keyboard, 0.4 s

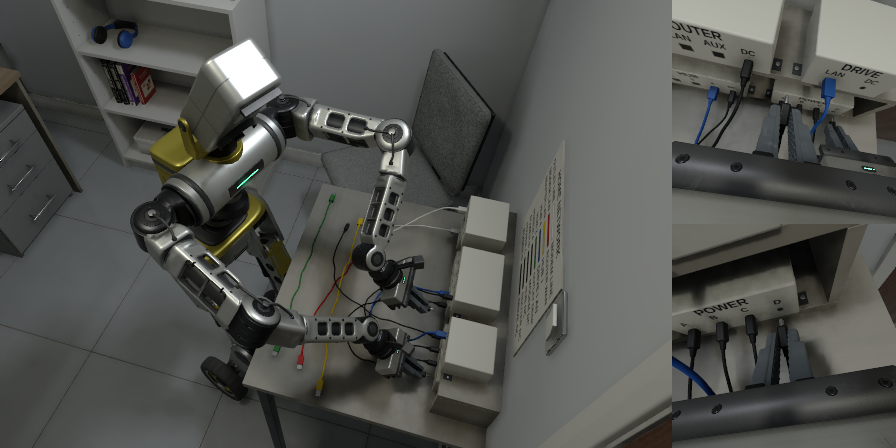R 220 1238 491, 69 70 -20, -28 0 -96, 11. L 228 1118 612, 68 71 -20, -28 0 -96, 11. Base. Camera 1285, 1 79 61, 100 -1 0

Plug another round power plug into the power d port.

R> d10 f1 s4 x11 L> x11
